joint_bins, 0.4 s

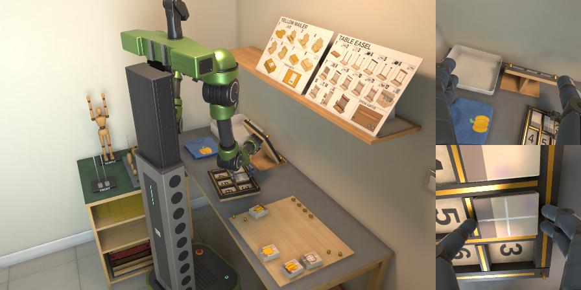R joints -25 6 77 33 -106 49, 395 -4 52, 3 7 -100, 92 -40 0, 84, tips 0 -51 146, 12 50 147, -12 50 147. L joints 44 8 140 86 -112 83, 475 324 516, 81 -18 -55, -14 -98 11, 126, tips 0 75 145, 12 -74 147, -12 -74 147. Torso joints 746. Base. Camera -790 -1274 1268, 54 67 -50, 77 -64 -3

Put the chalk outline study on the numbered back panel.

132 117 157 126 115 131 172 128 128 128 128 128 128 128 128 128 128 128 128 128 128 128 255 128 128 128 128 128 128 128 128 128 128 128 128 128
